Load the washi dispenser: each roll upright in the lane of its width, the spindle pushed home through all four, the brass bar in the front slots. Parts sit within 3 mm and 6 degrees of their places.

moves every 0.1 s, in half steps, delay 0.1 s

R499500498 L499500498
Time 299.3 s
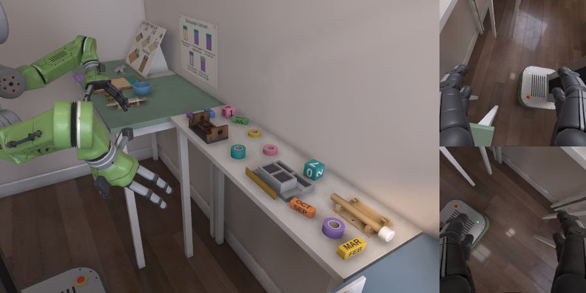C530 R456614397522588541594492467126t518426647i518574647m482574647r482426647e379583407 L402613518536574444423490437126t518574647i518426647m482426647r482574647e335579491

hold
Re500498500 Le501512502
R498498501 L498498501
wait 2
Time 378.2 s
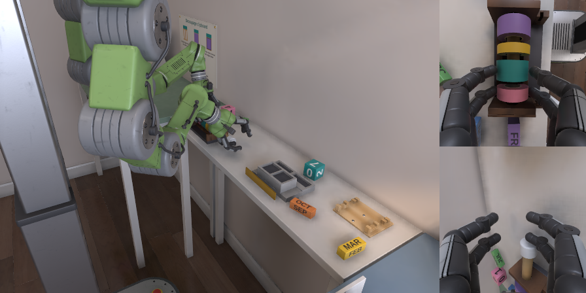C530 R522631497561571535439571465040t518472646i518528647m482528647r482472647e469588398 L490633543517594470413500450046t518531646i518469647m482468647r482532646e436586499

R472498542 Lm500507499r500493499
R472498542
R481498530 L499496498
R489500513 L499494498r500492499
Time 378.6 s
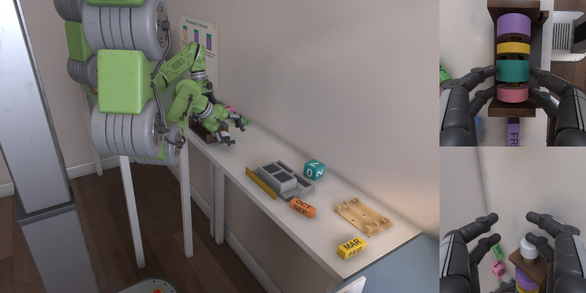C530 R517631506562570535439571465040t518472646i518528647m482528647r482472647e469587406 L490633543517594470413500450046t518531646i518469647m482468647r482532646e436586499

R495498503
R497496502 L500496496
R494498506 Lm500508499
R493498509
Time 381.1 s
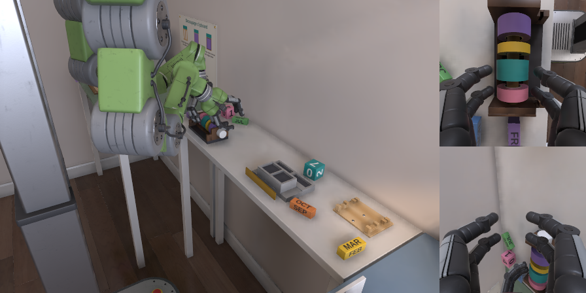C530 R516617507562571535439571465040t518472646i518528647m482528647r482472647e469583409 L490633543517594470413500450060t518538646i518462647m482462647r482538647e436586499

R513508441486500527500t500511500i500488500m500488500r500512500 L499452498
R516510432483502531500t500502500i500496499m500496499r500504499 L499436498
R515510431482502532500t500506498i500490497m500490497r500510497 L501438497
R514512433482500532500t500503500i500498500m500497500r500502500 L500466496
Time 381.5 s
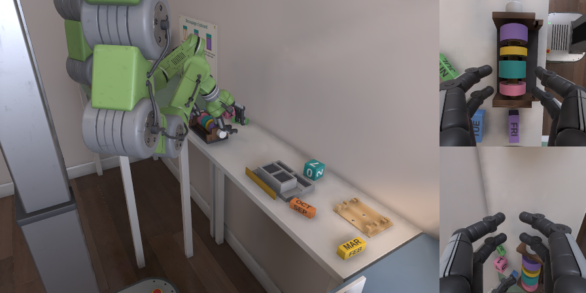C530 R518619497549583528428556459019t518482646i518517647m482518647r482483647e471581405 L490624543517594470413500450061t518538646i518462647m482462647r482538647e436582499

R514512433482500532500t500504499i500495499m500495499r500505499 L499490498
R517512434481502530500t500499501i500502501m500502501r500499501
R517512434481502530500t500501500i500498500m500499500r500501500
R516512432481500530500t500504499i500493498m500493498r500507498
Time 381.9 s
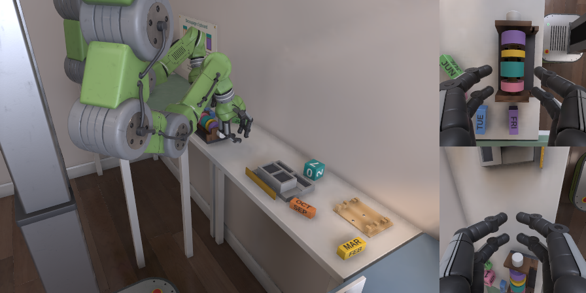C530 R520622483528594517418533454012t518485646i518513646m482513646r482487646e473578402 L490620543517594470413500450061t518538646i518462647m482462647r482538647e437579500

R515512431480500533500t500500501i500499500m500500501r500501500
R516514432480502533500t500499501i500504501m500503501r500497501
R512510446485502525500
R506504471491500512500
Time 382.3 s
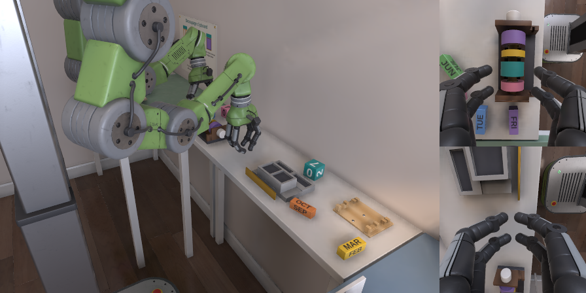C530 R523625469506600504413507451010t518486646i518511646m482512646r482488646e477574403 L490620543517594470413500450061t518538646i518462647m482462647r482538647e437579500

R501500490
hold
hold
hold
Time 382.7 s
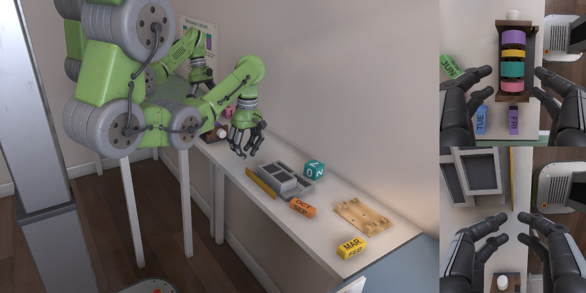C530 R524626465500600500413500451014t518485647i518515646m482515647r482485646e479573403 L490620543517594470413500450061t518538646i518462647m482462647r482538647e437579500

R501524497
R501548497500502500500
R501552497
R501540497
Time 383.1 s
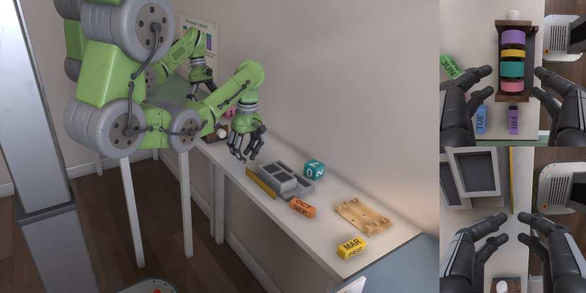C530 R524631465500600500412500452014t518485647i518515646m482515647r482485646e479575403 L490620543517594470413500450061t518538646i518462647m482462647r482538647e437579500

R499530498
R498524497
hold
R499504498
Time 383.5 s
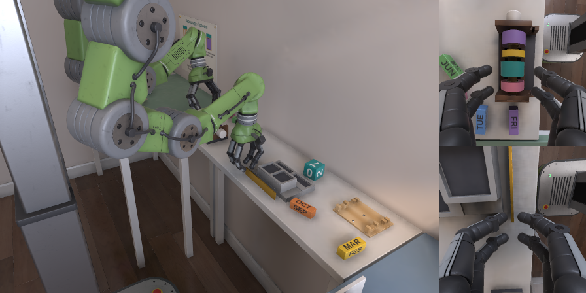C530 R524638465500600500412500452014t518485647i518515646m482515647r482485646e478578403 L490620543517594470413500450061t518538646i518462647m482462647r482538647e437579500

hold
hold
Rt500502500i500497500m500497500r500502500
Rt500504500i500495500m500495500r500505500
hold
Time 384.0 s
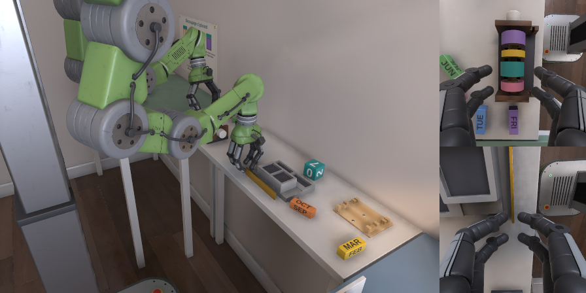C530 R524639465501600500412501452013t519486646i518515647m482515647r482485646e478579403 L490620543517594470413500450061t518538646i518462647m482462647r482538647e437579500

Rt500504500i500495500m500495500r500505500
Rt500505500i500495500m500495500r500505500
Ri500495500m500495500r500505500
Rt500506500i500495500m500495500r500505500
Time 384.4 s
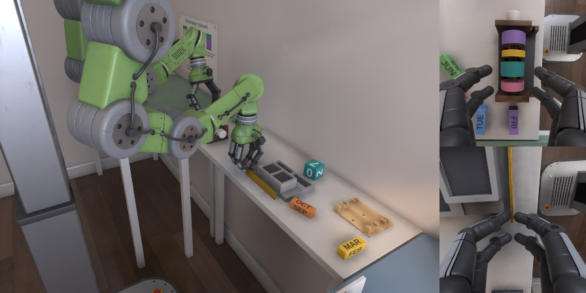C530 R524638465501600500412501452005t519488647i518509647m482509647r482491647e478578403 L490620543517594470413500450061t518538646i518462647m482462647r482538647e437579500

Rt500507499
Rt500507497i500493497m500493497r500507497
R494506494t500512494i500486492m500486492r500514492
R493506497t500516491i500480488m500480488r500520488
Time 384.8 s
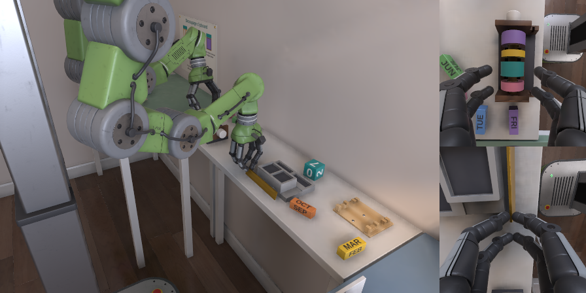C530 R525638465501600500412501452001t519489648i518506647m482506647r482494647e478578403 L490620543517594470413500450061t518538646i518462647m482462647r482538647e437579500

R488504507i500482489m500481489r500519489
R482502525t499514493i500482491
R474502541r500518490
R469502553
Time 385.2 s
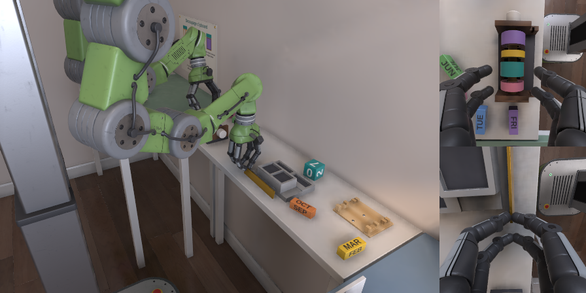C530 R522639469501600500412500452000t519491646i518506646m482505646r482495646e479579405 L490620543517594470413500450061t518538646i518462647m482462647r482538647e437579500

R465500558
R464500561 L499498498
R464500561
R465500558
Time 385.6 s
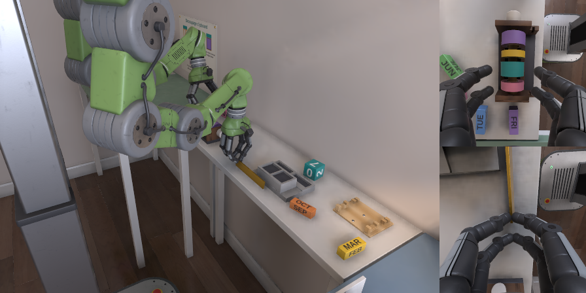C530 R516639479501600499412500452000t518491646i518506646m482505646r482495646e480578412 L490620543517594470413500450061t518538646i518462647m482462647r482538647e437579500

R469502546
R478502534
R489500516
hold
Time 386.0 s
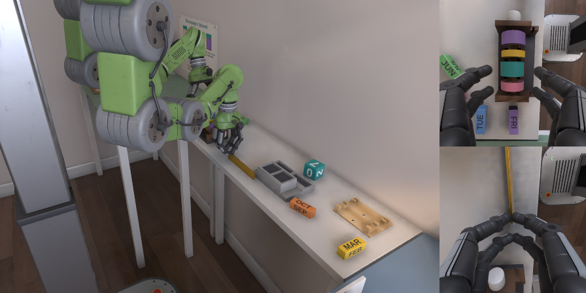C530 R510639490500600499412500452000t518491646i518506646m482505646r482495646e480577419 L490620543517594470413500450061t518538646i518462647m482462647r482538647e437579500

R499502498
hold
hold
R497500495
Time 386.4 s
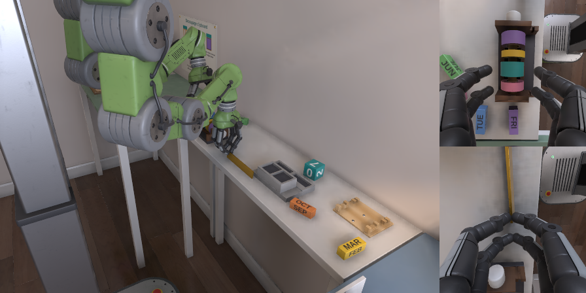C530 R510639491500600500412500452000t518491646i518506646m482505646r482495646e480577420 L490620543517594470413500450061t518538646i518462647m482462647r482538647e437579500

R496502493
R497502495
hold
hold
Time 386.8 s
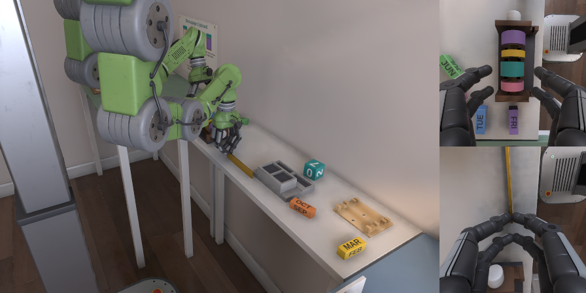C530 R509639491500600500412500452000t518492646i518506646m482505646r482495646e480577419 L490620543517594470413500450061t518538646i518462647m482462647r482538647e437579500

Rt500506498i500490496m500490496r500509496
Rt500499500i500499500m500499500r500501500
Ri500501500m500501500r500499500
Rt500499500i500502500m500502500r500499500
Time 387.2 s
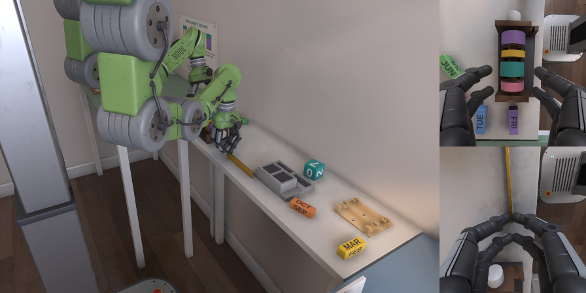C530 R509639491500600500412500452000t518490647i518506646m482506647r482494646e480577419 L490620543517594470413500450061t518538646i518462647m482462647r482538647e437579500

Rt500499499i500502499m500502499r500498499
Rt500497499i500502499m500502499r500498499
Rt500494500i500508500m500507500r500492500
Ri500507501m500507501
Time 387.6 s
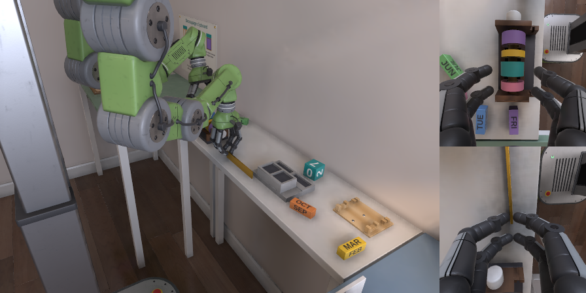C530 R509639491500600500412500452004t518488646i518509646m482508646r482492646e480577419 L490620543517594470413500450061t518538646i518462647m482462647r482538647e437579500

Rt500498501
Rm500503500
R502498492
R508498481r500499500
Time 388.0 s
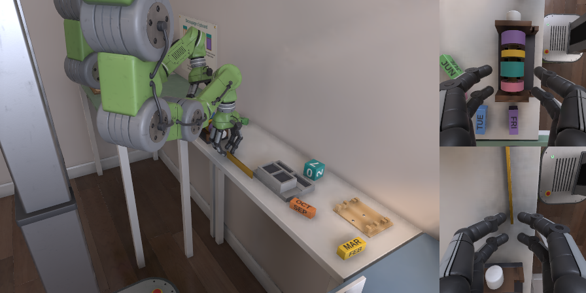C530 R509639490500600500412500452015t518484647i518515647m482515647r482485646e480577419 L490620543517594470413500450061t518538646i518462647m482462647r482538647e437579500

R515498467
R525498452
R533500443500498500500
R536500439
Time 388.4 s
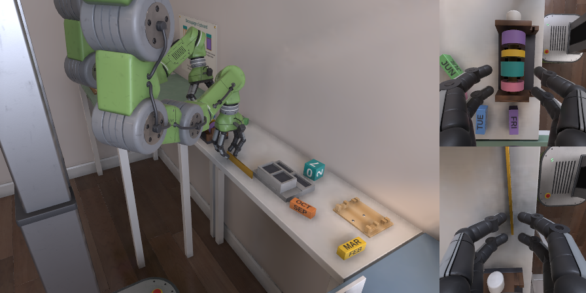C530 R513639485500600500412500452015t518484647i518515647m482516646r482484646e480578414 L490620543517594470413500450061t518538646i518462647m482462647r482538647e437579500

R535500437
R533500438498498501500
R530498445
R524500458
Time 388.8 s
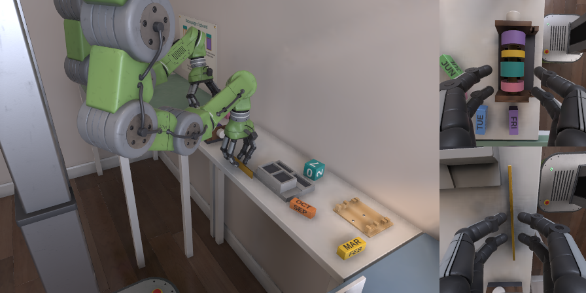C530 R520639472500600500413500451015t518484647i518515647m482516646r482484646e479579406 L490620543517594470413500450061t518538646i518462647m482462647r482538647e437579500

R514500473
hold
hold
R499498498
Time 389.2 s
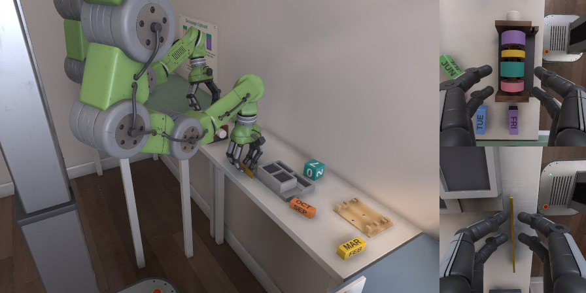C530 R524639466499600500413500450015t518484647i518515647m482516646r482484646e479579403 L490620543517594470413500450061t518538646i518462647m482462647r482538647e437579500

hold
Rt500506500i500495500m500495500r500505500
R499500498
Rt500506500i500495500r500505500
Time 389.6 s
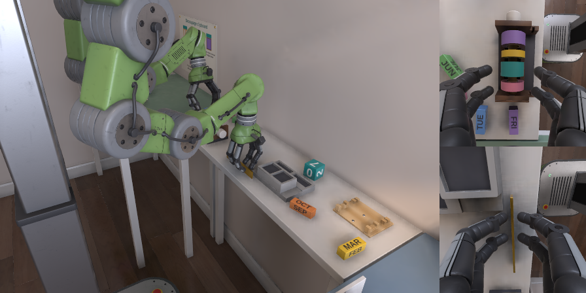C530 R524639466500600500413499450010t518487647i518513647m482514647r482486647e479579403 L490620543517594470413500450061t518538646i518462647m482462647r482538647e437579500

Rt500506500i500495500m500495500r500505500
Rt500506500i500495500m500495500r500505500
Rt500501500i500497500m500495500r500505500
Rt500503499i500498499m500499499r500503500
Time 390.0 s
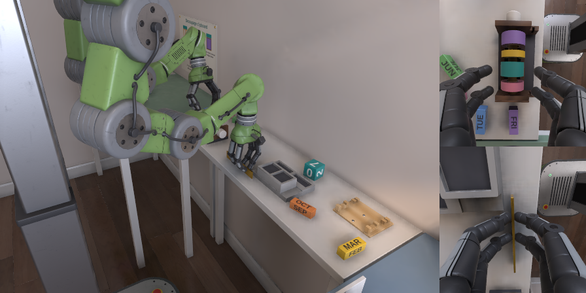C530 R524639466500600500413499450001t518492648i518509647m482510647r482492647e479579404 L490620543517594470413500450061t518538646i518462647m482462647r482538647e437579500

Rt500507496i500492496m500493496r500506497
Rt500512495i500486494m500487494r500512494
Rt500514493i500482491m500482491r500516491
R499494498t500513494i500482491m500483492r500515492
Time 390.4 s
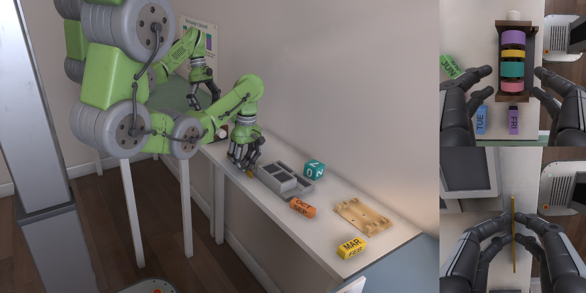C530 R524639466500600500413499450000t518494647i518509647m482509646r482493646e479579404 L490620543517594470413500450061t518538646i518462647m482462647r482538647e437579500

R499486498
R497470499r500514493
R497454502
R492442510
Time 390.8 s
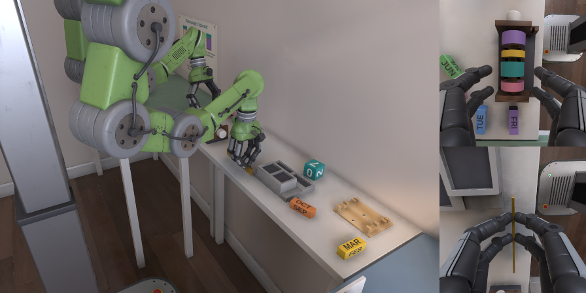C530 R523635466500600500413500450000t518494647i518508647m482508646r482493646e479578404 L490620543517594470413500450061t518538646i518462647m482462647r482538647e437579500

R483440522
R481452523
R489476513
hold
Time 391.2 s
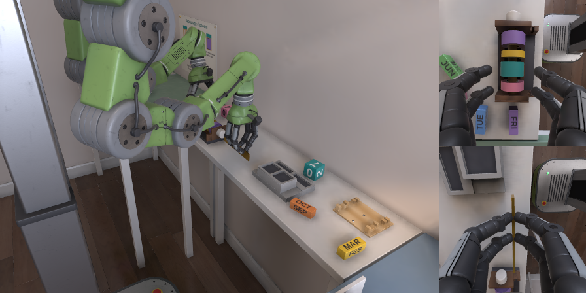C530 R521624470500600500413500450000t518494647i518508647m482508646r482493646e479574406 L490620543517594470413500450061t518538646i518462647m482462647r482538647e437579500

hold
hold
R475486532 L485488537500490500500
R449476567500498500500e502480543 L472478577500480500500
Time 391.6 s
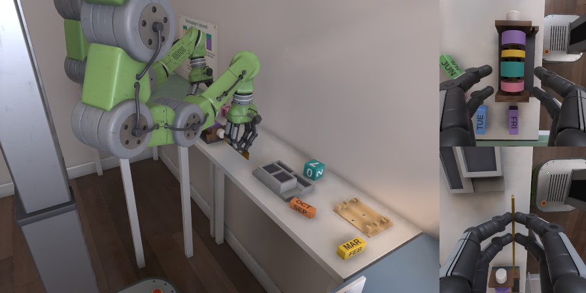C530 R520624471500600499413499451000t518494647i518508647m482508646r482493646e479573407 L490620543517594470413500450061t518538646i518462647m482462647r482538647e437579500

R437472586 L465474598500476500500
R437478589501498502500 L467478592500478500500
R437482586 L478484557503486501500
R438486584
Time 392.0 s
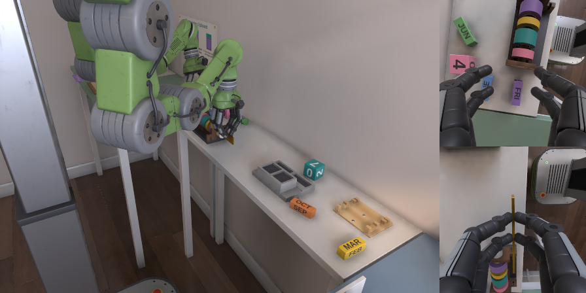C530 R506619492499600499414499449000t518494647i518508647m482508646r482493646e479569421 L484615564522594473423499436061t518538646i518462647m482462647r482538647e437574513

R439490581502500503500 Le498472497
R439494581 L500496493
R436498585501498502500 L498498497500500500500
R441506584
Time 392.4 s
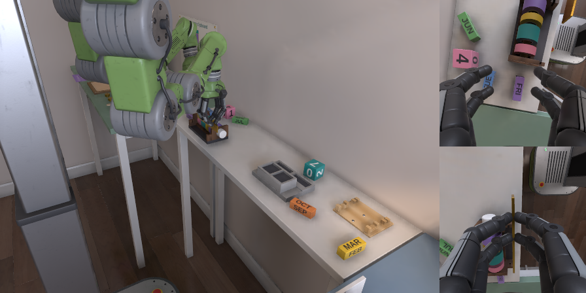C530 R493619510498600498414497449000t518494647i518508647m482508646r482493646e477565436 L484614563522594474423500436061t518538646i518462647m482462647r482538647e437574512

R462520576
R484532563504500502500
R497524534
hold
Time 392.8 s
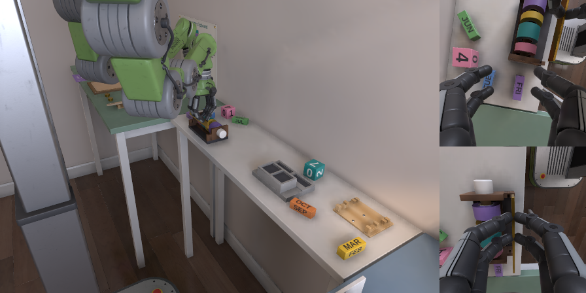C530 R488624523497600497414496448000t518494647i518508647m482508646r482493646e477562447 L483615564522594474423500436061t518538646i518462647m482462647r482538647e437574512

hold
hold
R502508496503500498500
R504518500503500498500
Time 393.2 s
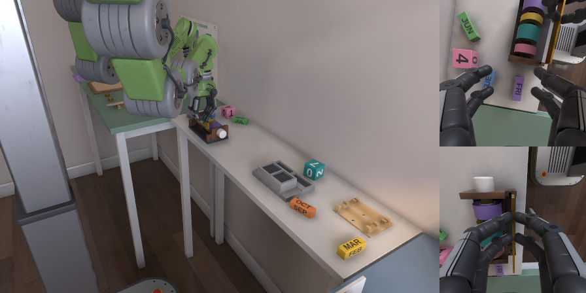C530 R488625523497600499414497449000t518494647i518508647m482508646r482493646e477563447 L484614563522594474423500436061t518538646i518462647m482462647r482538647e437574512

R504522500503500498500
R503518498
R501516495
R500512496
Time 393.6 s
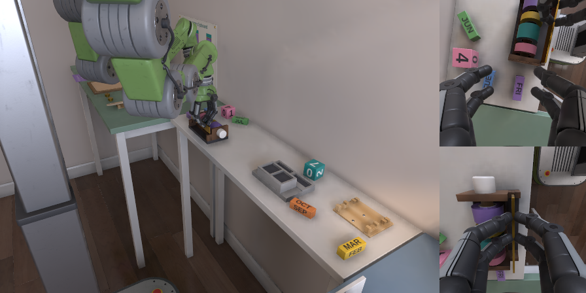C530 R489629524498600500414499449000t518494647i518508647m482508646r482493646e477565447 L484615564522594474423500436061t518538646i518462647m482462647r482538647e437574512

R500512496
R500512496
R500512496
hold
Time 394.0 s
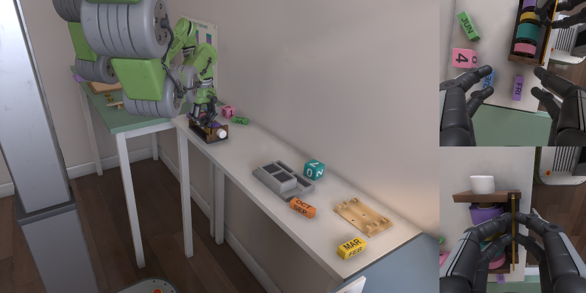C530 R489631524499600500414499448000t518494647i518508646m482508646r482493646e477566447 L483615564522594474423500436061t518538646i518462647m482462647r482538647e437574512

hold
hold
Rt500509496i500486494m500488495r500511495
R500502496t500503498i500495498m500496498r500504498
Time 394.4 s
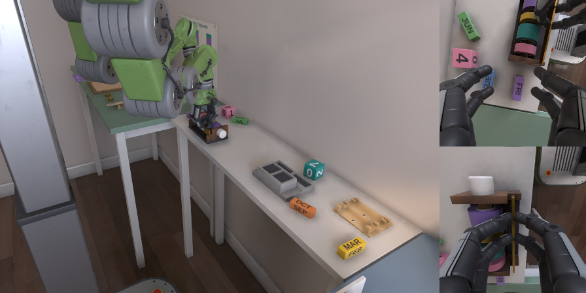C530 R489632524498600501414499448000t518494647i518508646m482508646r482493646e477567447 L484615564522594474423500436061t518538646i518462647m482462647r482538647e437574512

Rt500499500i500501500m500501500r500499500
R501500497t500499500i500501500m500501500
R501496497t500498500i500501500m500501500r500498500
R500492496t500498500i500502500m500502500r500497500
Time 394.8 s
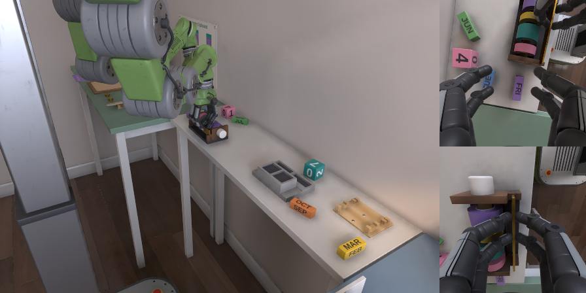C530 R489632524499600501414499448003t518492647i518511647m482511647r482492646e477567447 L483615564522594474423500436061t518538646i518462647m482462647r482538647e437574512

R500484496t500494500i500505499m500505499r500493500
R499476498t500489500i500510500m500511500r500488501
R499470498t500485500i500515500m500515500r500484500
R497464495t500484499i500516500m500516500r500484500
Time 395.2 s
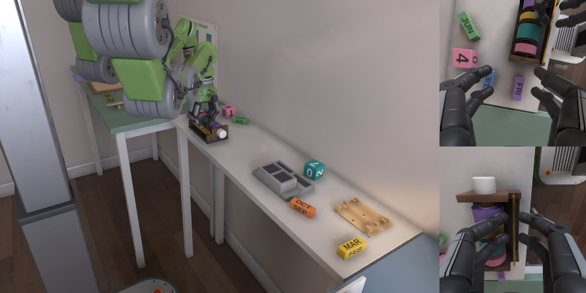C530 R489627524498600501414499449023t518481647i518520647m482520646r482481647e477565447 L484615564522594474423500436061t518538646i518462647m482462647r482538647e437574512

R498446492502500499500t500489500i500510500m500510500
R496432489507500496500
R489430481517500490500
R483440471526500482500
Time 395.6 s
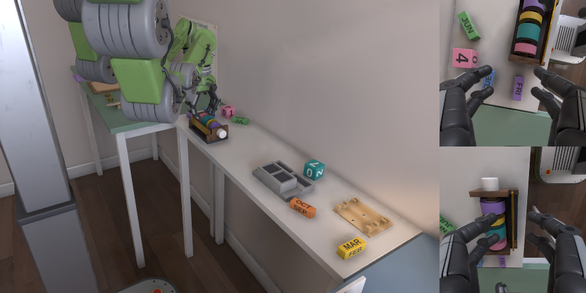C530 R489617522500600505414503449043t518470647i518529647m482529646r482470646e476564444 L484615564522594474423500436061t518538646i518462647m482462647r482538647e437574512

R479446466532500479500
R481452467530500480500
R488470479519500489500
R495490491
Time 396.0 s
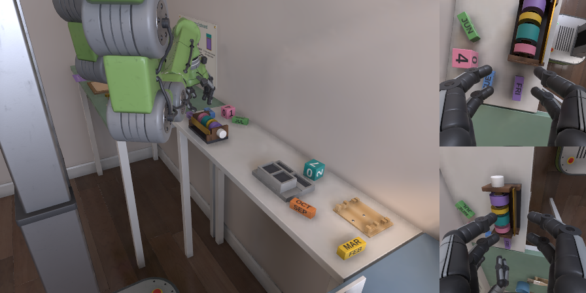C530 R485606517514596526416526452044t518470647i518530647m482530646r482470646e470571429 L483614563522594474423500436061t518538646i518462647m482462647r482538647e437574512

hold
hold
hold
hold
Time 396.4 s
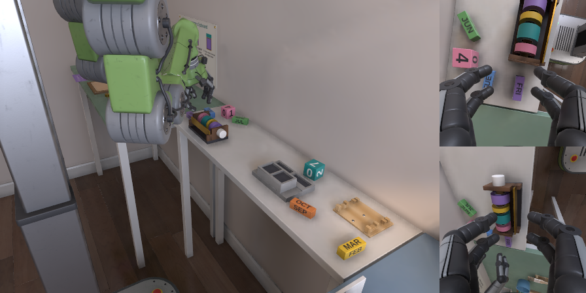C530 R485606517514595527416526452044t518470647i518530647m482530646r482470646e470572427 L484615564522594473423500436061t518538646i518462647m482462647r482538647e437574513

R499496494
R499496494
hold
hold
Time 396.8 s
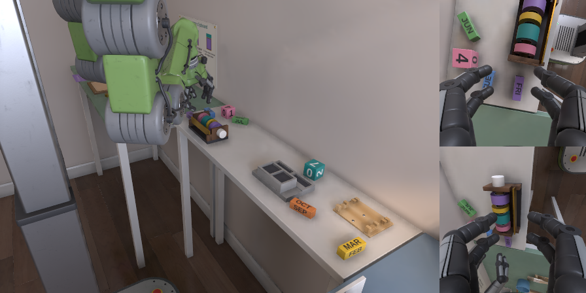C530 R485605516514595527416526452044t518470647i518530647m482530646r482470646e470572427 L483614563522594474423500436061t518538646i518462647m482462647r482538647e437574512

hold
hold
hold
hold
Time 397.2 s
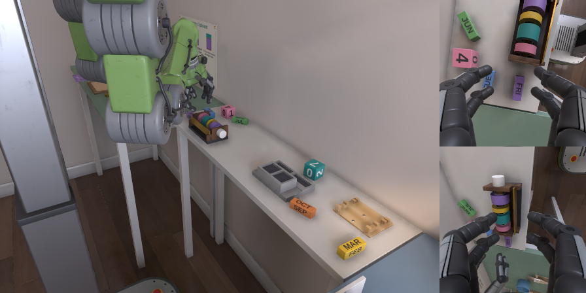C530 R485606517514595527416526452044t518470647i518530647m482530646r482470646e470572427 L484615564522594474423500436061t518538646i518462647m482462647r482538647e437574512

hold
hold
hold
hold
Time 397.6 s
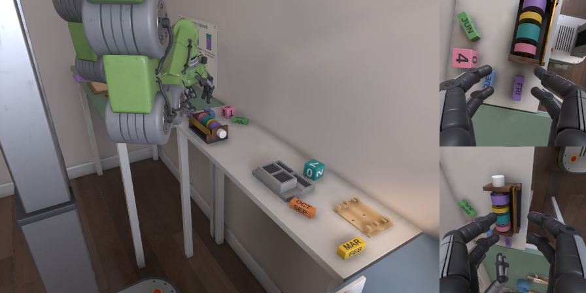C530 R485605517514595527416526452044t518470647i518530647m482530646r482470646e470572427 L483615564522594474423500436061t518538646i518462647m482462647r482538647e437574512

hold
hold
hold
hold
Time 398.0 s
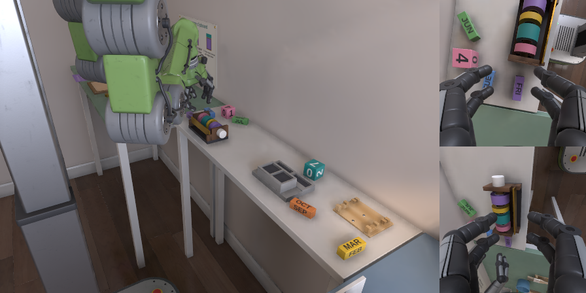C530 R485605517514595527416526452044t518470647i518530647m482530646r482470646e470572427 L483615564522594474423500436061t518538646i518462647m482462647r482538647e437574512

done
